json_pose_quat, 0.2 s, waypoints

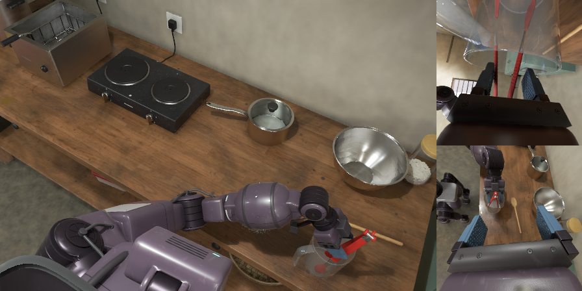R 597 -421 419, 18 81 -56, 93 4 36, 94. L 587 -246 159, 4 -66 -75, 100 6 0, 54. Camera 67 -118 1052, 55 30 -78, 52 -86 4
{"right": {"position": [0.597, -0.421, 0.419], "rotation": [0.202, -0.549, -0.693, -0.422], "gripper": 0.094}, "left": {"position": [0.587, -0.246, 0.159], "rotation": [0.260, 0.641, 0.680, -0.244], "gripper": 0.054}}

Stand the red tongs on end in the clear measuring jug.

{"left": {"position": [0.586, -0.229, 0.179], "rotation": [0.261, 0.640, 0.680, -0.244]}}
